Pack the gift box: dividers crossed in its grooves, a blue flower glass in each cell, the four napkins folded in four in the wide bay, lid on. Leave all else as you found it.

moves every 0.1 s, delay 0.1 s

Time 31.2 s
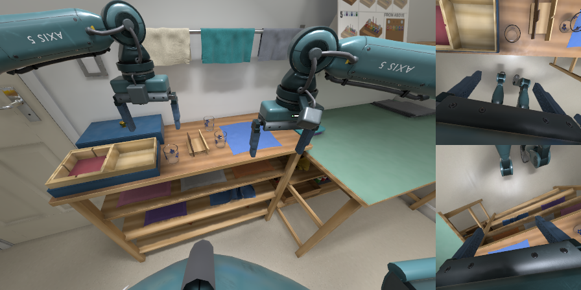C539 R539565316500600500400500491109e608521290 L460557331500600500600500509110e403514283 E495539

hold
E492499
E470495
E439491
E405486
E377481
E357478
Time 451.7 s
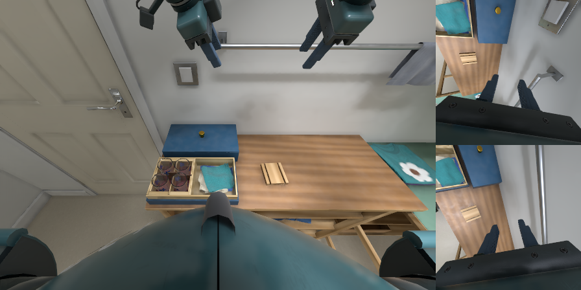C548 R557534348497588547500453588042e614512279 L502534349538582543501453588043e415500291 E500548

hold
hold
B500498500
B500495500
R501500500 B500492500
B500488500
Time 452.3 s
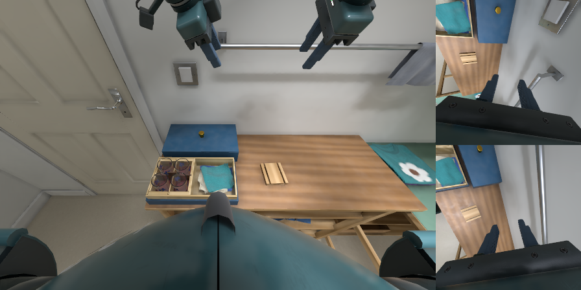C548 R557534348497588547500453588042e614512279 L502534349538582543501453588043e415500291 E500548

B500485500
B500482500
B501479499
B501476499
B500473500
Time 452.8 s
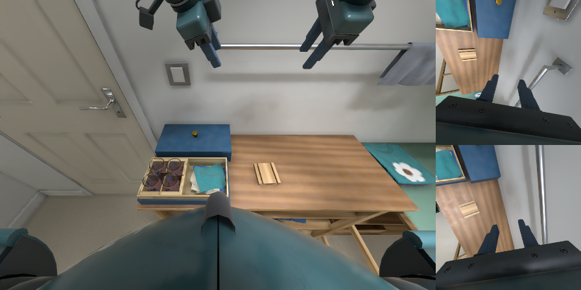C548 R557534348497588547500453588042e614512279 L502534349538582543501453588043e415500291 E500548

B500471500
B500469500
B501467499
B501465499
B500463500
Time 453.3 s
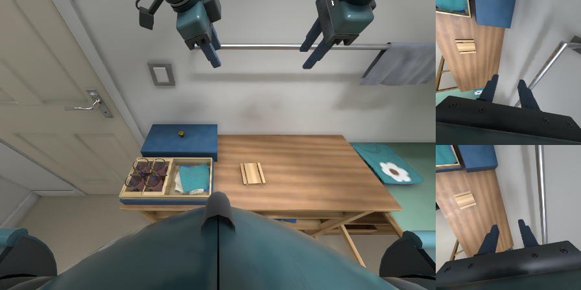C548 R557534348497588547500453588042e614512279 L502534349538582543501453588043e415500291 E500548

B500462500
B500461500
B501461499
B501461499
B501460499
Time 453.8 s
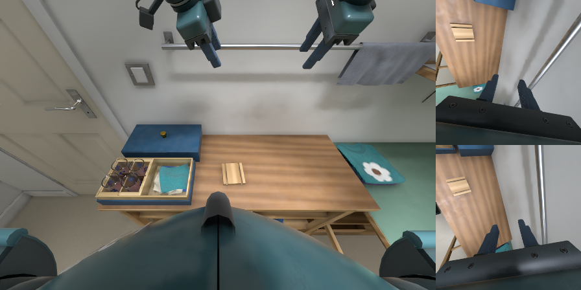C548 R557534348497588547500453588042e614512279 L502534349538582543501453588043e415500291 E500548

B500461500
B500461500
B500462500
B501463499
B501465499
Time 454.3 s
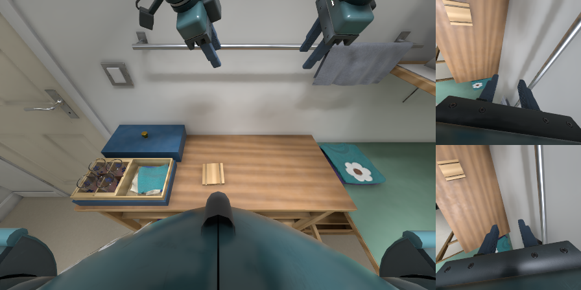C548 R557534348497588547500453588042e614512279 L502534349538582543501453588043e415500291 E500548

B500466500
B500468500
B500470500
B501473499
B500475500
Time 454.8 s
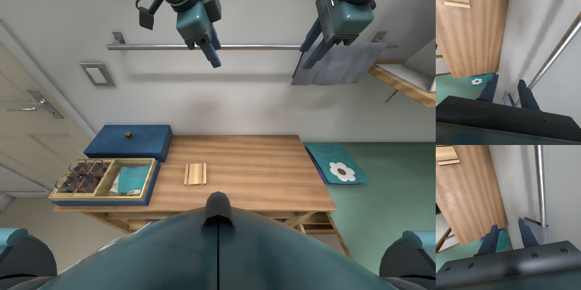C548 R557534348497588547500453588042e614512279 L502534349538582543501453588043e415500291 E500548

B500478500
B500481500
B501485499
B500487500
B500491500
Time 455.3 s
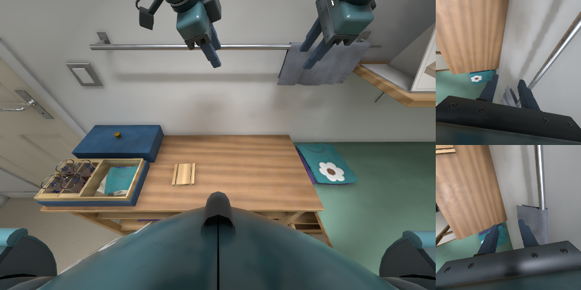C548 R557534348497588547500453588042e614512279 L502534349538582543501453588043e415500291 E500548

B500494500
hold
hold
B500499500
B500497500
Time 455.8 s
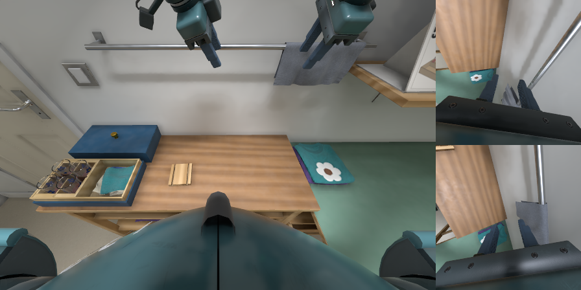C548 R557534348497588547500453588042e614512279 L502534349538582543501453588043e415500291 E500548

B500496500
B500496500
B500495500
B500494500
B500493500
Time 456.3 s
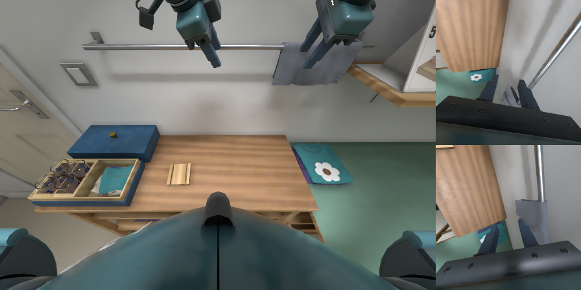C548 R557534348497588547500453588042e614512279 L502534349538582543501453588043e415500291 E500548

B500493500
B500492500
B500492500
B500491500
B500490500
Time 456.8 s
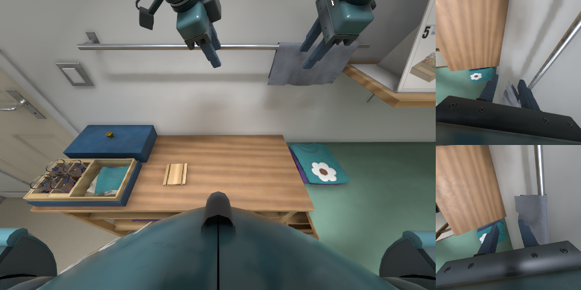C548 R557534348497588547500453588042e614512279 L502534349538582543501453588043e415500291 E500548

B500490499
B500490499
B501489500
B501489500
B500489500
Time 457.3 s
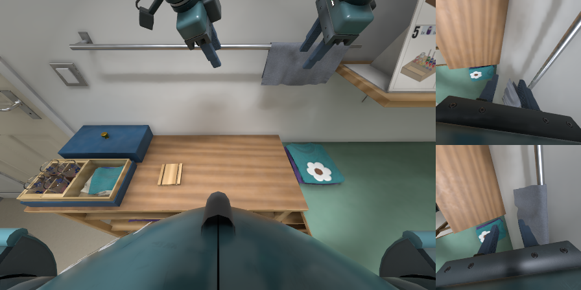C548 R557534348497588547500453588042e614512279 L502534349538582543501453588043e415500291 E500548

B500489500
B500489500
B500489500
B500490500
B500490500
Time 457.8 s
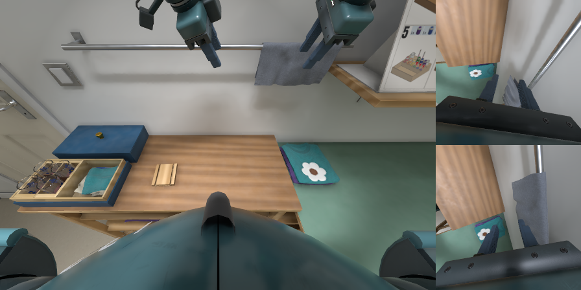C548 R557534348497588547500453588042e614512279 L502534349538582543501453588043e415500291 E500548

B500490500
B500491500
B500492500
B500492500
B500493500
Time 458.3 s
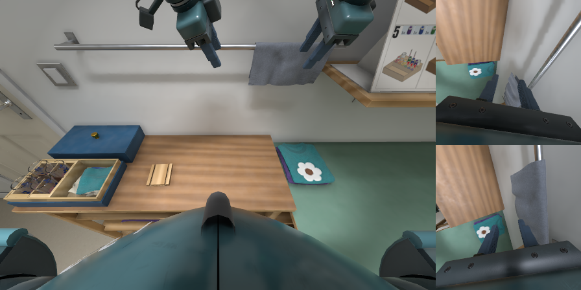C548 R557534348497588547500453588042e614512279 L502534349538582543501453588043e415500291 E500548

B500493500
B500494500
B500495500
B500496499
B500497500
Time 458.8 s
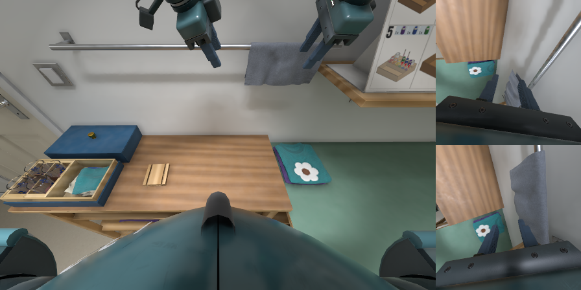C548 R557534348497588547500453588042e614512279 L502534349538582543501453588043e415500291 E500548

B500498500
hold
hold
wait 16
E494495
E474476
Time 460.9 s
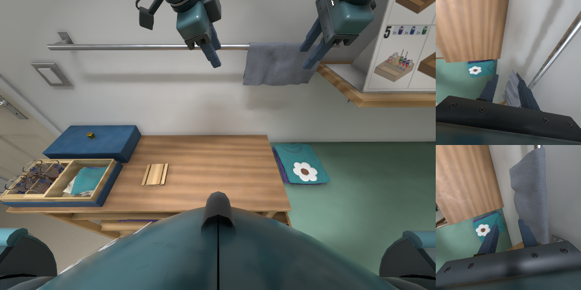C548 R557534348497588547500453588042e614512279 L502534349538582543501453588043e415500291 E500548

E446452
E426434
E427434
E449454
hold
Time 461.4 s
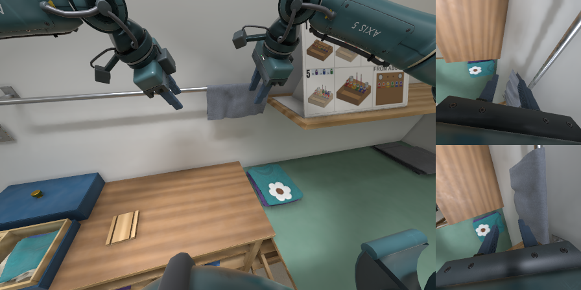C535 R524540357485588544477453585042e597518304 L471540343525582552478453585043e401505265 E485535

hold
hold
hold
hold
hold
R503498504 L504498504
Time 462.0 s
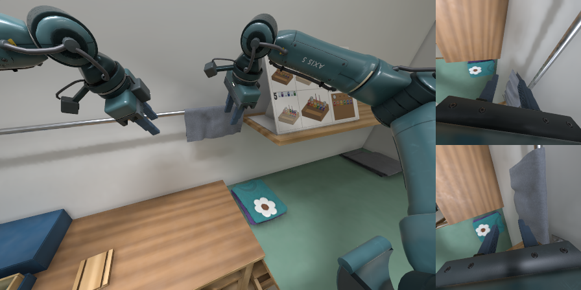C530 R511542358481588543469453583042e589520313 L460542339520582554470453583043e398507255 E480530

R506497508 L509497507
R508496510 L512496510
R509495511 L513496511
R509494512500499501500 L513495512
R510494513 L514494512
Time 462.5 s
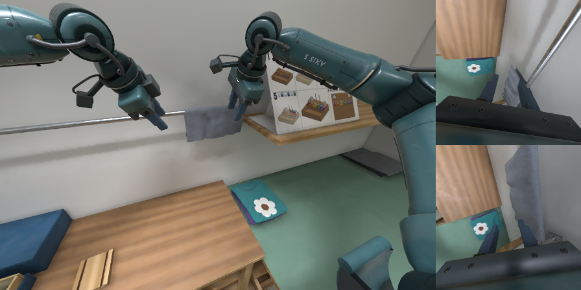C530 R515540363481588543469453583042e589520312 L465540344520582554470453583043e403507259 E480530

R511494514 L515494513500499500500
R511494514 L516494514
R511494515 L516494514
R511494515 L516494514
R511494515500500501500 L516494514
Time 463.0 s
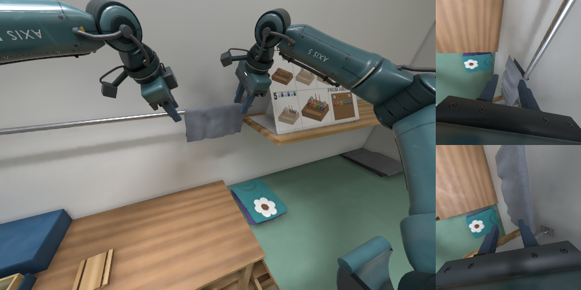C530 R521537370480588542469453583042e590521312 L473537351520582554470453583043e413506265 E480530

R510494515 L516494515
R508496515 L515495515
R505498515500499500500 L512496515
R501500516 L506499516
R497502516 L501502516
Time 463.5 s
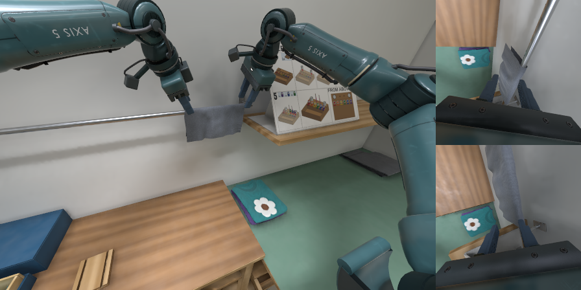C530 R525535378478588542469453583042e589521313 L481534359520582554470453583043e424507271 E480530

R495504515 L496504516
R495505514 L495505516
R496504512 L495505514
R497504510 L496504512500499500500
R498502506 L497502507
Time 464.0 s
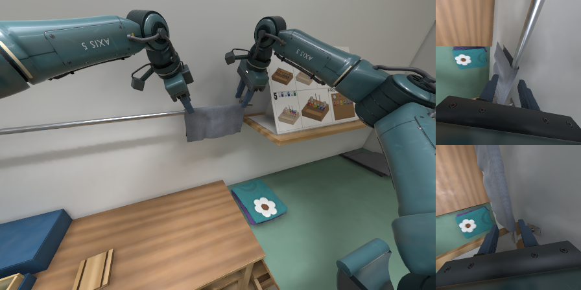C530 R523537386479588542469453583042e583521316 L479536367520582554470453583043e429510275 E480530

hold
hold
hold
hold
R499503501 L499503502
R499506502500500500497 L499505503500500500497
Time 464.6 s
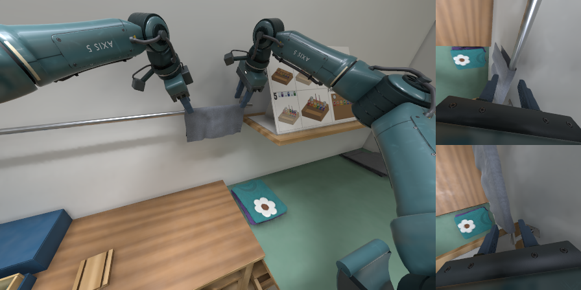C530 R522537387479588542469453583042e582521316 L479537368519582554469453583043e431511276 E480530

R499508503 L498507504
R499508504 L498508504500500500497
R498509504 L498509505
R498509504500501500497 L498509505
R498508503 L499508504
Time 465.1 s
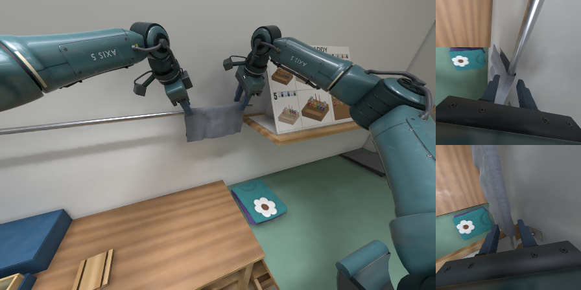C530 R522541388479588542469453583039e582523317 L478540370519582554469453583037e431513277 E480530

R499506503 L499506503501500499500
hold
R500501500
L500500500
hold
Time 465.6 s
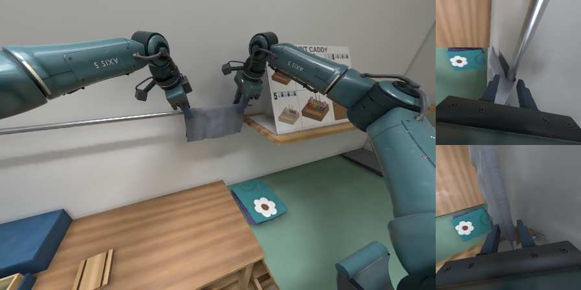C530 R521543389479588542469453583036e582524317 L477543372520581554468453582037e430515278 E480530

R500500500500500500497 L500500500500500500497
hold
hold
R500500500500500500497 L500500500500500500497
hold
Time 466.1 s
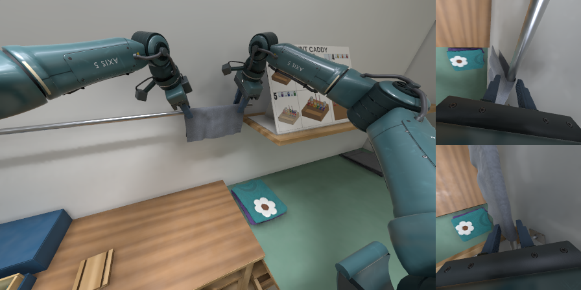C530 R521543389479588542469453583030e582524317 L477543372520581554468453582031e430515278 E480530

R500500500500500500497 L500500500500500500497
hold
R500500500500500500497 L500500500500500500497
hold
R500500500500500500497 L500500500500500500497
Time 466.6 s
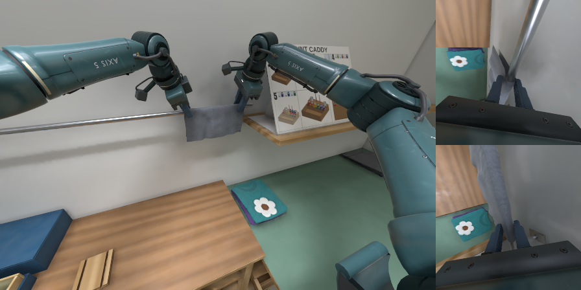C530 R521543389479588542469453583024e582524317 L477543372520581554468453582025e430515278 E480530

hold
R500500500500500500497 L500500500500500500497
hold
R501501499500500500497 L500500499500501500497
hold
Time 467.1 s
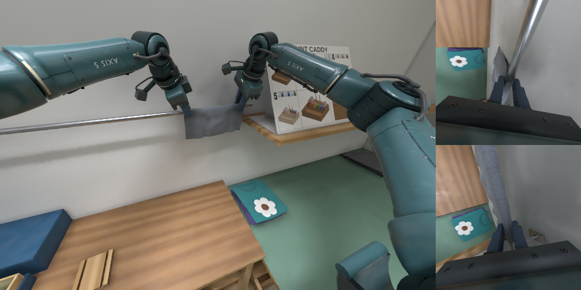C530 R521543390479588542469453583018e582524317 L477543372520581555469453582019e430515278 E480530

hold
hold
hold
R501501499
hold
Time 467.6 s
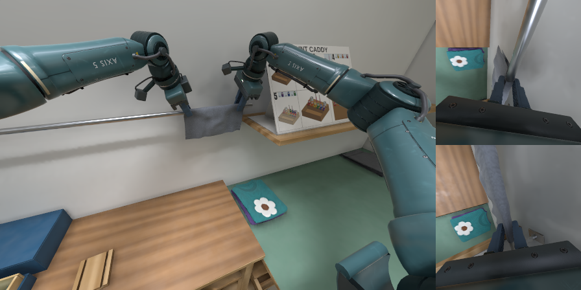C530 R521543390479588543469452582018e582524317 L477543372521581555469453582019e429515278 E480530

hold
R501500499499500500497 L501500499499500501497
hold
R501499498 L501499499
L501498498500500500500
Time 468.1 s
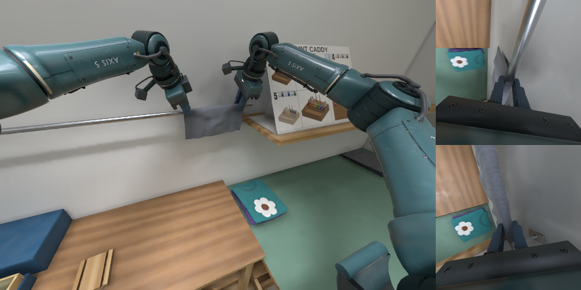C530 R521543390479588542469453583018e582524317 L477543372520582554469453583019e430515278 E480530

R501498498
L501498498
R501497497 L501497498
hold
R502496497 L501496497500500500497
hold
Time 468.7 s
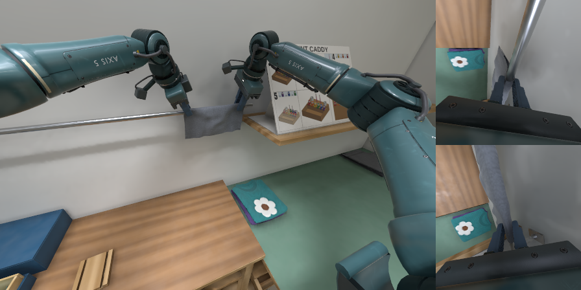C530 R521543389479588542469453583018e582524317 L477542371520582554469453583018e430514277 E480530

R501496497 L501497497
L501497498
R501496497 L501497497
L501497497
R501496497 L501497498500500500497
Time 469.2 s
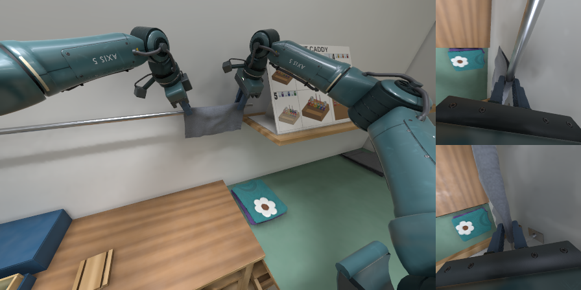C530 R521542389479588542469453583018e582523317 L477541371520582554469453583018e430514277 E480530

L501497498500500500497
R501497497 L501498498500500500497
R501499498500500500497 L500500499500500500497
R501500499500500500497 L500500500
L500500500500500500497
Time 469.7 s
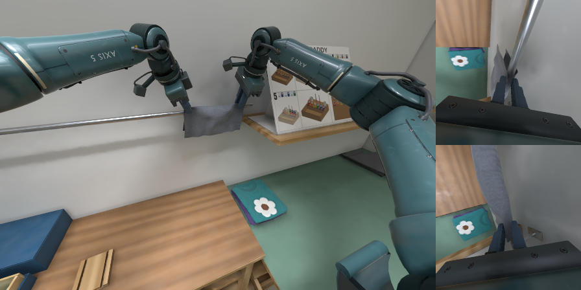C530 R522540388478588543469452582013e583523317 L478540370520581554469452582013e430513277 E480530

R501500500499500500497
R500500500 L500500500499500500497
R500500500500500500497 L500500500
R500500500 L500501500500500500497
R500501500 L500500500
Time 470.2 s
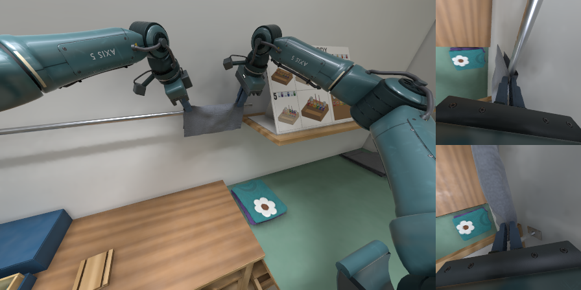C530 R522539388478588543469452582006e583523317 L478540370520582554469453583004e430513277 E480530

R500501501499500500497 L498498502
hold
L499501503500500500500
L499501503500500500507
hold
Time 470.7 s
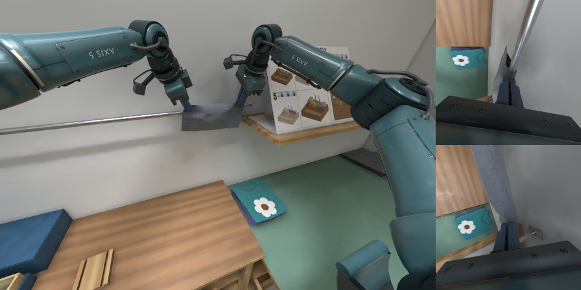C530 R522539387478588542469453583003e582523317 L478539370520582554469453583002e430513277 E480530

R499501503501500500507
hold
hold
hold
hold
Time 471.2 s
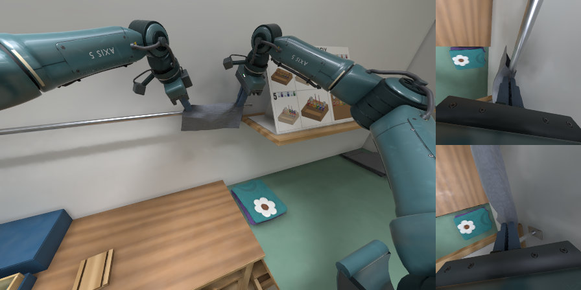C530 R522539387479588542469453583003e582523317 L478539370520582554469453583003e430513277 E480530

hold
hold
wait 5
R500501503500500500490 L499501502500500500490
hold
hold
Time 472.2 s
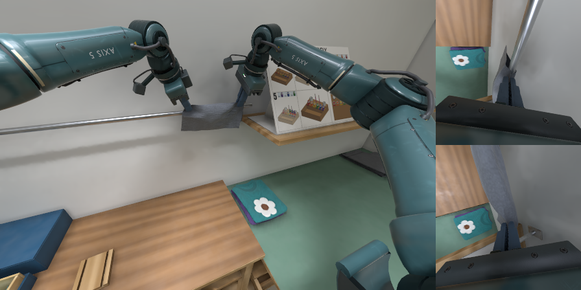C530 R522539387479588542469453583003e582523317 L478539370520582554469453583002e430513277 E480530

L499502502
hold
hold
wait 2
R499495501 L500497500
R500490499 L500491497
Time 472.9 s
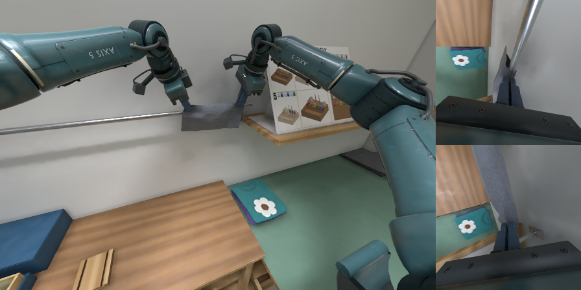C530 R522540387479589541469454583002e582523317 L478539370520582554469453583002e430513277 E480530

R500486497502500501500 L501487495
R501486495e503492495 L501486493
R502485493501500500500 L502486492
R502485492 L502486491
R501486490 L501486490
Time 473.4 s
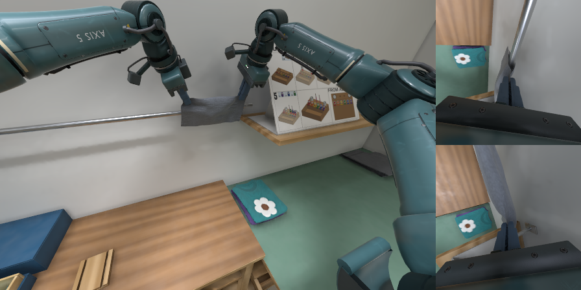C530 R523532384478588543469452582002e583519315 L478532366520582554469453583002e430510275 E480530

R502487489 L501487489
R502487487 L501488487
R502488486 L502488485
R501488485 L502489484e494488490
R501489484 L500489484
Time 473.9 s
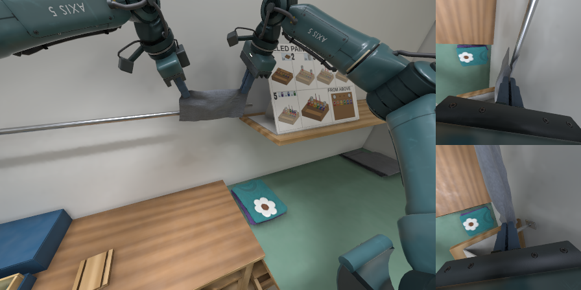C530 R524525377478588543469452582002e585516313 L479525359520582554469453583002e427505271 E480530

R499490483 L498491483499500500500
R497493482499500499500 L497494482498500499500
R494497482498500499500 L494498482497500499500
R491500481497500499500 L490501481496500499500
R489502480496500499500 L489502481496500499500
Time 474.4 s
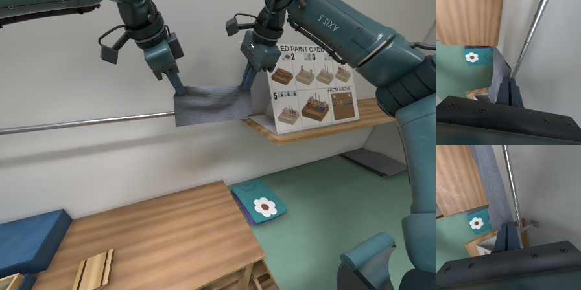C530 R522522368479589541469454583002e586514311 L477522350521583552469456584002e422501266 E480530

R488503480496500498500 L488503480496500499500
R488504480496500498500 L488504480496500499500
R488505481496500499500 L487505481496500498500
R487507483496500499500 L486508484496500498500
R485510485496500499500 L484511486496500499500
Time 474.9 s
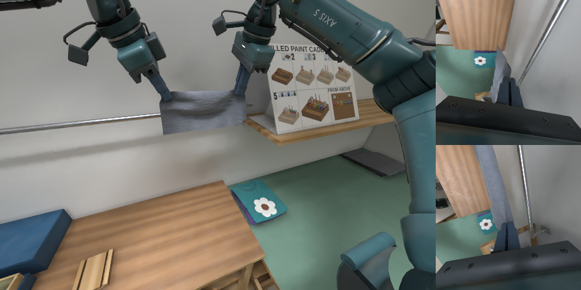C530 R516524358481592535468460586002e584513311 L470524339523586546467462587002e412501261 E480530

R483512487496500499500 L483512488496500499500
R482514489496500499500 L482513488496500499500
R482514489497500499500 L483514489497500499500
R482514489497500498500e490498503 L482515489497500499500
R482514489496500499500e489497503 L482515489496500499500
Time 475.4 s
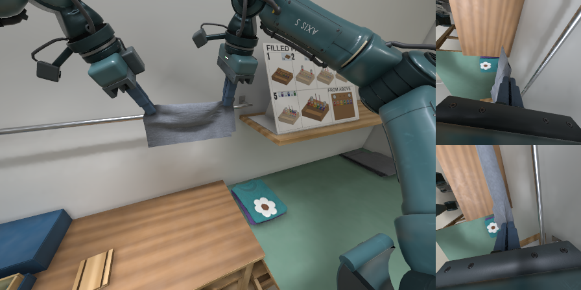C530 R506531351484594529467467588002e580513314 L462531333525588541467468589002e402505256 E480530

R482514489496499499500 L482514490496500498500
R484516490496500499500 L484516491496500499500
R485518492497500499500 L485517491496500499500
R487520494497500499500 L487520493496500499500
R489521495496500498500 L489521495496500498500e490509494
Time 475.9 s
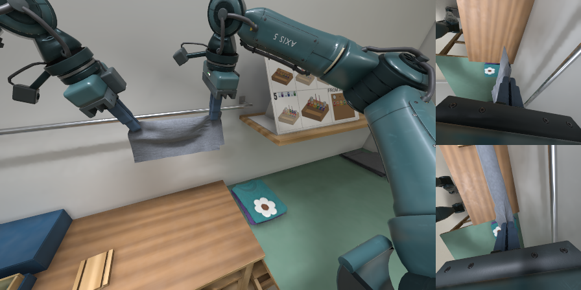C530 R498539346486596523466473590002e574513316 L453540328527590535466475591002e394510252 E480530

R490522496496500498500 L490523496497500499500
R491523496497500499500 L490522496497500499500
R491522496497500499500 L490522497497500499500
R491523496497500499500 L491523497496500499500
R491523497497500499500 L491523497496500499500
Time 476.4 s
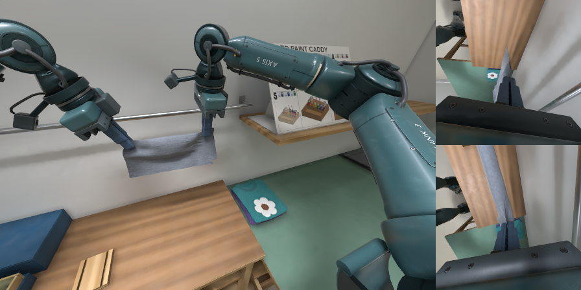C530 R492551344489598517466480592002e570517319 L447552326529591529465481592002e388515250 E480530

R492523497496500499500 L492523497497500499500
R494522498496500499500 L494522497497500499500
R495523498497500499500 L495523498497500499500
R497523499498500499500 L497523499498500499500
R499523499498500499500e500506502 L498523499498500499500
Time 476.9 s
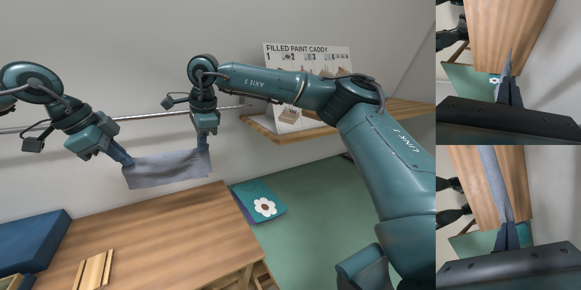C530 R489564342491599511465486593002e567522321 L444564324531592524465488593002e385522249 E480530

R500522500498500500500 L499522500498500499500
R500521500498500500500 L500522500498500499500e499506502
R500522500498500499500 L500522500498500499500
R500522500498500499500 L499522500498500499500
R500521500498500499500 L499521500498500499500
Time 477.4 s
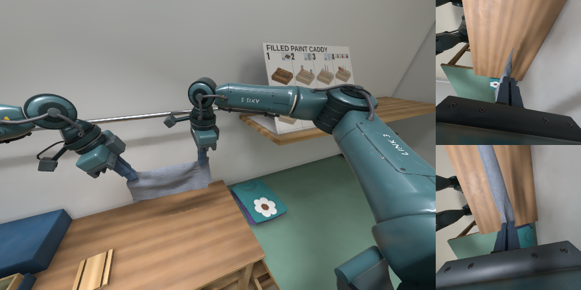C530 R489576342492599508465490593002e566527323 L443576324533592520465492593002e384526250 E480530

R500520500498500499500 L499520499498500500500
R500519500498500499500 L500520499498500500500
R500519499498500499500 L500519500498500499500
R500519500498500500500 L499518500498500499500
R500518500498500500500 L499518500
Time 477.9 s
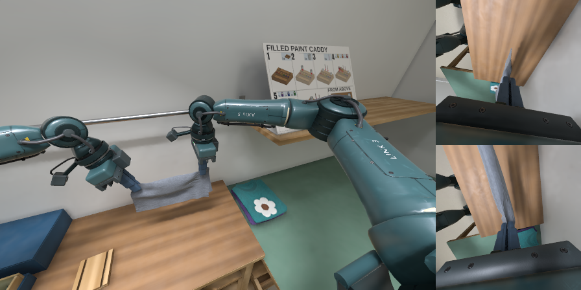C530 R489586342493600504465494594002e566532324 L443587324534593517465496594002e383531252 E480530

R500517500 L500517500498500500500
R500517500499500499500 L500517500
R500516500498500499500 L499516500498500499500
R499515500 L499515500
R499514499499500500500 L500514499
